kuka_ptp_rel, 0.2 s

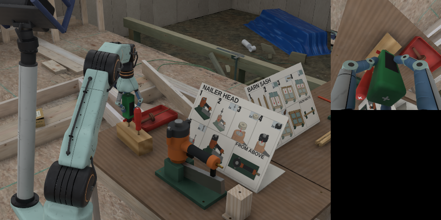R joints -44 34 67 -8 71 38, 427 408 163, 0 0 -100, 99 15 0, 41, tips 0 -27 145, 26 14 146, -25 15 146. Torso joints 152. Base. Camera -374 -888 971, 54 70 -48, 79 -61 -1

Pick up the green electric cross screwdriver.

PTP_REL {A1 -0.02, A2 0.00, A3 -0.12, A4 0.01, A5 0.12, A6 0.00}
GRIP(26.4)
